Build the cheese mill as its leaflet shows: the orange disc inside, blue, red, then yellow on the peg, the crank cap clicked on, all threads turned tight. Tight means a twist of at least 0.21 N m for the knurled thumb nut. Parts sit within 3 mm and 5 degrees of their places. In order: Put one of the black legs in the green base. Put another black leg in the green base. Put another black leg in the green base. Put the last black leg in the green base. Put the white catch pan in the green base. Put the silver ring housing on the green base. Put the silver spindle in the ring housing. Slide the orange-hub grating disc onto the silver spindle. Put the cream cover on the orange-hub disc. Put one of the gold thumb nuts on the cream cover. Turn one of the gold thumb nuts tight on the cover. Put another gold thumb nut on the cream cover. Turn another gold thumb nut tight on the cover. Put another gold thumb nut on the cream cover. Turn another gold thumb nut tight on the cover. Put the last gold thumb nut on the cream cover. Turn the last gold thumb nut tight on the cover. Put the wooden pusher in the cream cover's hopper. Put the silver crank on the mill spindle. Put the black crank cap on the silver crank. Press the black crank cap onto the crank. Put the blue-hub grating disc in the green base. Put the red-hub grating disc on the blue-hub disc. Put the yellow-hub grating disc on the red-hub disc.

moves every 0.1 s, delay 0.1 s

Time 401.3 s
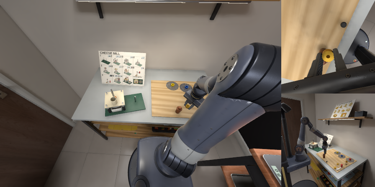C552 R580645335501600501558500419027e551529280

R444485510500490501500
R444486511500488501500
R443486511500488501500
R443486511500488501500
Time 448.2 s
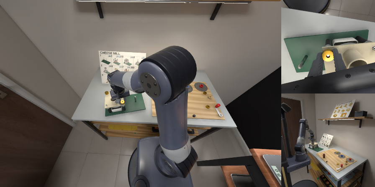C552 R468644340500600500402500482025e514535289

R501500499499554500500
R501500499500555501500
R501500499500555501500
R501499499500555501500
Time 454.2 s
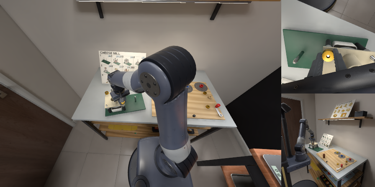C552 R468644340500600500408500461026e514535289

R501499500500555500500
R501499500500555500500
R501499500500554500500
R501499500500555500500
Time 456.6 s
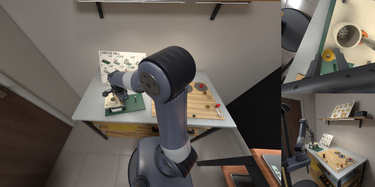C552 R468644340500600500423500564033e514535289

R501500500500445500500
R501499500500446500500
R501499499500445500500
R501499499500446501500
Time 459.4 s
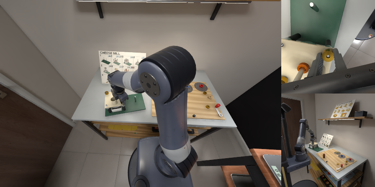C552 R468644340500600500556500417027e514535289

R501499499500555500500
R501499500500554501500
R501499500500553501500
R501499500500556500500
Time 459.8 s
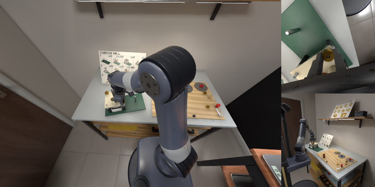C552 R468644340500600500466500406027e514535289

R501499500500555500500
R501499500500555500500
R501499500500554500500
R501499500500555501500
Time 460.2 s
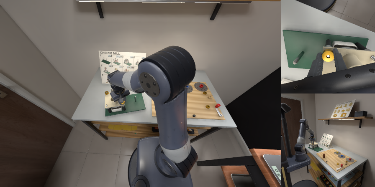C552 R468644340500600500408500462027e514535289

R501499500500555501500
R501499500500555500500
R501499500500556500500
R501499500500555500500
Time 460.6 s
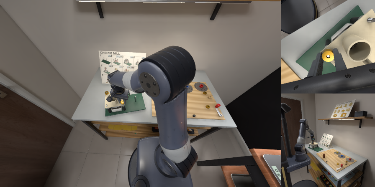C552 R468644340500600500410500543027e514535289

R501499500500555500500
R501499500500555500500
R501499500500555500500
R502499500500555500500
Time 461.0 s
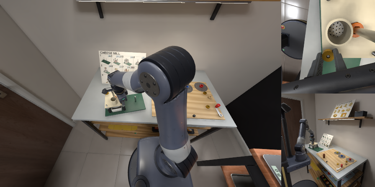C552 R468644340500600500471500596027e514535289

R502499500500554500500
R502499500500554500500
R502499500500552500500
R502499499500531500500
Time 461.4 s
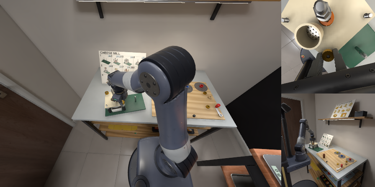C552 R468644340500600500542500591027e514535289

R502499499500510500500
hold
hold
R502499499500477500510
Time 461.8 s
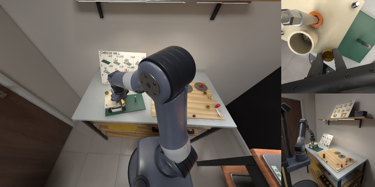C552 R468644340500600500558500582027e514535289

R502499499500454500507
R502499499500445500500
R501500500500445500500
R500500500500446500500
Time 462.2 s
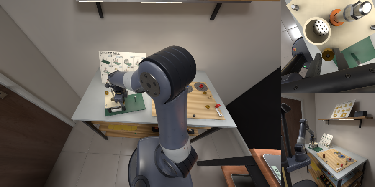C552 R468644340500600500496500600034e514535289

R500500499500446500500
R501499499500446500500
R502499500500444500500
R501499500500444500500
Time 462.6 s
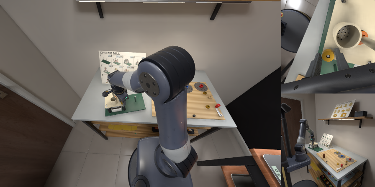C552 R468644340500600500417500555034e514535289

R501499499500446500500
R501500499500445500500
R501500499500447500500
R501499500500446500500
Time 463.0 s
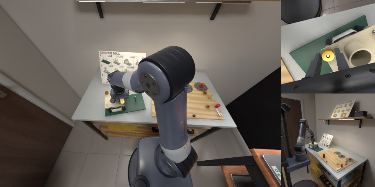C552 R468644340500600500401500487034e514535289

R501499500500445500500
R501499500500445500500
R501500499500444500500
R501500499500445501500
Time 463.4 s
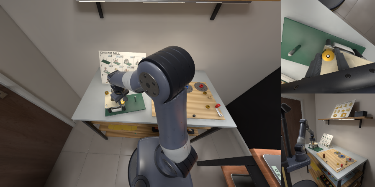C552 R468644340500600500443500418034e514535289

R501499499500446500500
R501499500500446500500
R501499500500445500500
R502499500500446500500
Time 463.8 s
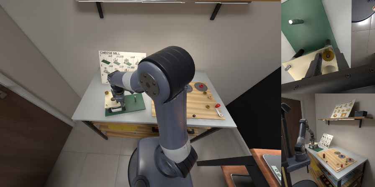C552 R468644340500600500532500405034e514535289

R501499499500445500500
R501500499500445500500
R501500500500446501500
R501499500500445501500
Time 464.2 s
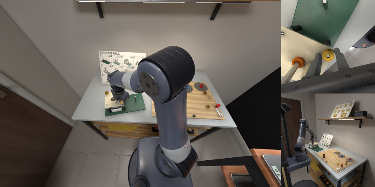C552 R468644340500600500587500451034e514535289

R501499499501445500500
R501499499501445500500
R501499500500453500487
R501499500500492500500
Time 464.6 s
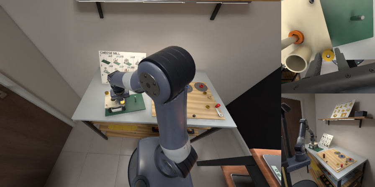C552 R468644340500600500595500530034e514535289

R501500499500532500500
R501500499500552500500
R501500499500555500500
R501500499500554501500
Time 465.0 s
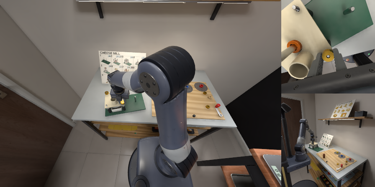C552 R468644340500600500599500484027e514535289

R501500499500554501490
R501500499500555500500
R501500499500555500500
R501500499500555500500
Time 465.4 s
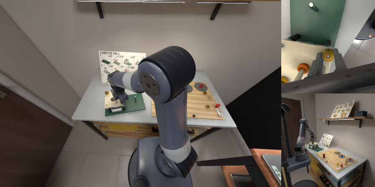C552 R468644340500600500555500417027e514535289

R501500499500554500500
R500500500500554501500
R500500500500555501500
R500500500500555501500
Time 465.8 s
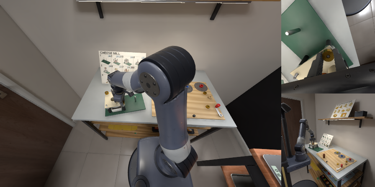C552 R468644340500600500476500403027e514535289

R501500500500554500500
R501500500500555500500
R501500500500554501500
R501500500500554501500
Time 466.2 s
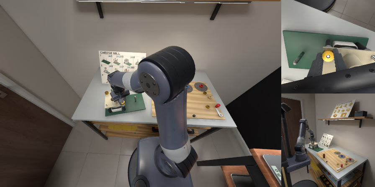C552 R468644340500600500412500453027e514535289

R501500500500554500500
R501500500500554500500
R501500500500555500500
R501500500500555500500
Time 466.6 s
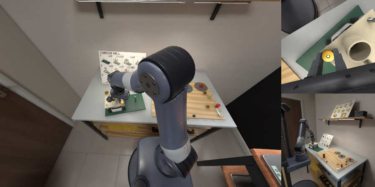C552 R468644340500600500406500533027e514535289

R501500500500555500500
R501500500500554500500
R502500500500554500500
R502500500500555500500
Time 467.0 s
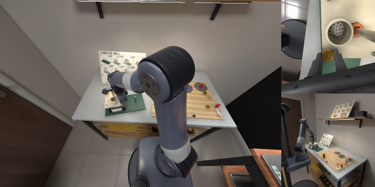C552 R468644340500600500461500592027e514535289

R502500500500555500500
R502500500500555500500
R502500500500551500500
R502500499500531500500
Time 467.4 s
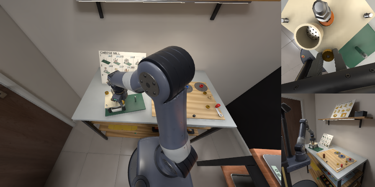C552 R468644340500600500542500591027e514535289

hold
hold
R502500499500500500500
hold
R502500499500496500510
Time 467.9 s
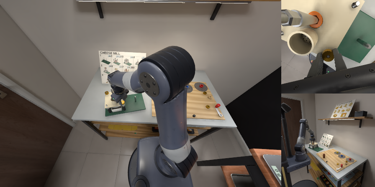C552 R468644340500600500558500581027e514535289

R502500499500476500507
R501499500500456500500
R500499500500448500500
R500499500500446500500
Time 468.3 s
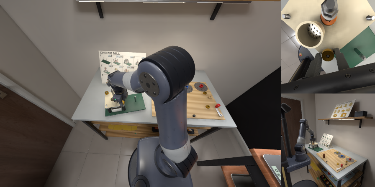C552 R468644340500600500517500599034e514535289

R501499499500446500500
R501500499500446500500
R501500499500445500500
R501499500500445500500
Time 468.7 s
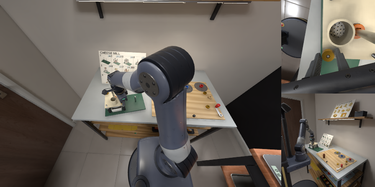C552 R468645340500600500438500579034e514535289

R502499500500446501500
R502499500500445501500
R501499499500446500500
R500499499500445500500
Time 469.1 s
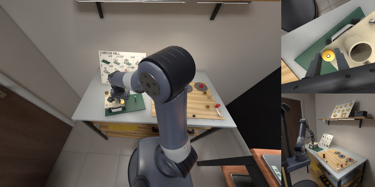C552 R468644340500600500400500508034e514535289

R501500500500445500500
R501500500500446500500
R501499500500445500500
R501499499501446500500
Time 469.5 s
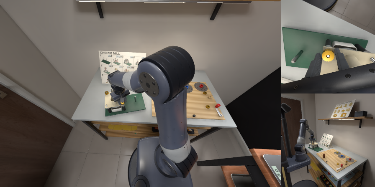C552 R468645340500600500427500431034e514535289

R501500499501446500500
R501500499500445500500
R501499500500445500500
R501499500500445500500
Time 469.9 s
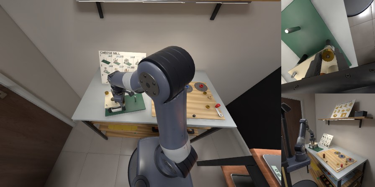C552 R468645340500600500512500401034e514535289

R501499500500445500500
R501499500500446500500
R502500499500446500500
R502500499500454500466
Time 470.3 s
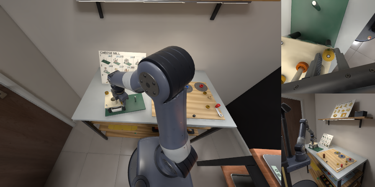C552 R468645340500600500581500442034e514535289

R501499499500492500500
R501499500500533500500
R501499499500551500500
R501499499500554500500
